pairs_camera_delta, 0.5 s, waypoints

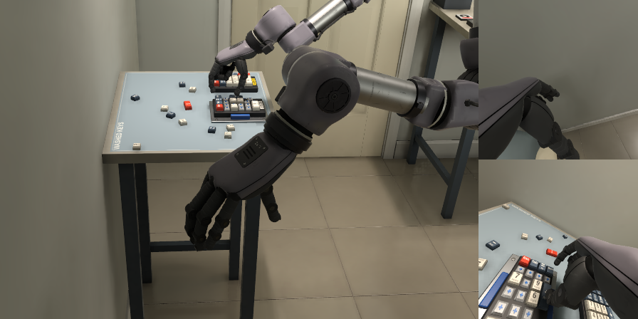R -37 -189 1586, -15 88 45, -98 -18 2, 30, tips 15 16 123, 23 79 126, 5 44 74, -11 40 66, -27 38 59. L -6 86 809, -4 86 51, 94 -15 32, 96, tips 15 12 123, 26 -105 124, 5 -106 125, -16 -106 122, -40 -102 103. Base. Camera 700, 4 -86 -51

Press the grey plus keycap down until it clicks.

R: position x=-19 y=-13 z=-8 rotation rx=+3.3 ry=+3.9 rz=-3.9 grip=-10 thumb thumb_x=+0 thumb_y=+5 thumb_z=+1 index index_x=-1 index_y=-9 index_z=+0 middle middle_x=+0 middle_y=+0 middle_z=+0 ring ring_x=+0 ring_y=+0 ring_z=-1 little little_x=+0 little_y=+0 little_z=+0 | L: position x=+1 y=+0 z=-2 rotation rx=-0.1 ry=+0.0 rz=+0.0 | base forward=+0 left=+0 turn_left=+0.0
